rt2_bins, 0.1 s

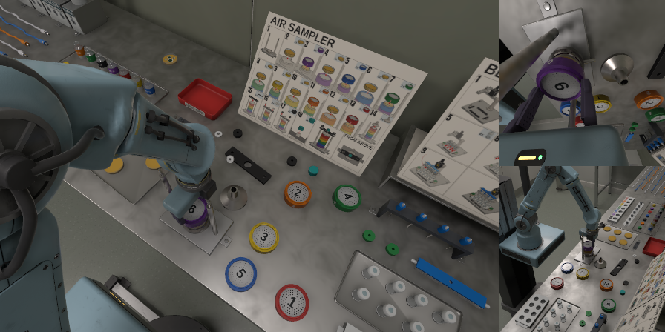R 451 96 94, 1 0 -100, 100 1 1, 62. Base. Camera 285 -125 664, 45 26 -86, 55 -83 4

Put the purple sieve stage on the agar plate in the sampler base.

0 128 128 128 128 128 128 56 128 128 128
